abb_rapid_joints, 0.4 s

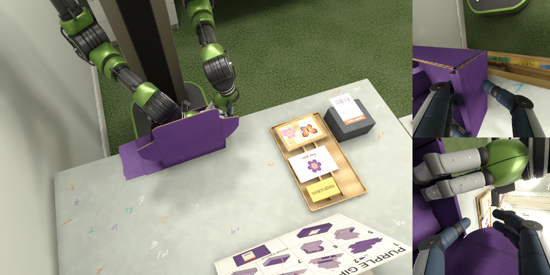R joints -27 12 78 21 -73 -61, 514 165 110, 11 91 -40, -1 40 91, 38, tips 0 -27 145, 12 28 146, -12 28 146. L joints -5 -8 100 -16 -82 -84, 451 162 28, 17 -43 -89, 9 90 -42, 4, tips 0 9 141, 12 -12 144, -12 -11 145. Torso joints 701. Base. Camera 1008 31 974, -47 7 -88, 29 95 -8
T_ROB_R: MoveAbsJ [-27.5,12.1,77.6,21.1,-73.0,-60.8], vmax, fine, tool0;
T_ROB_R: g_MoveTo 38.0;
T_ROB_R: Set_thumb [0.0,-27.4,144.6];
T_ROB_R: Set_index [11.5,27.9,146.3];
T_ROB_R: Set_middle [-11.5,27.6,146.4];
T_ROB_L: MoveAbsJ [-4.8,-8.3,99.7,-15.7,-81.6,-83.6], vmax, fine, tool0;
T_ROB_L: g_MoveTo 3.9;
T_ROB_L: Set_thumb [0.0,9.4,141.2];
T_ROB_L: Set_index [11.5,-12.5,144.5];
T_ROB_L: Set_middle [-11.5,-10.6,145.2];
Set_torso [701.2];
Set_base [0.0,0.0,0.0];

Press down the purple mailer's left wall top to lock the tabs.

T_ROB_R: MoveAbsJ [-27.3,12.3,75.1,21.4,-71.1,-61.7], vmax, fine, tool0;
T_ROB_R: g_MoveTo 40.4;
T_ROB_R: Set_thumb [0.0,-30.3,145.9];
T_ROB_R: Set_index [11.5,28.0,146.2];
T_ROB_R: Set_middle [-11.5,27.2,146.4];
T_ROB_L: MoveAbsJ [-13.8,-7.5,98.6,-29.0,-86.7,-73.6], vmax, fine, tool0;
T_ROB_L: g_MoveTo 0.0;
T_ROB_L: Set_thumb [0.0,-10.2,130.9];
T_ROB_L: Set_index [11.5,2.0,138.1];
T_ROB_L: Set_middle [-11.5,11.9,134.2];
Set_base [-0.1,0.0,0.0];
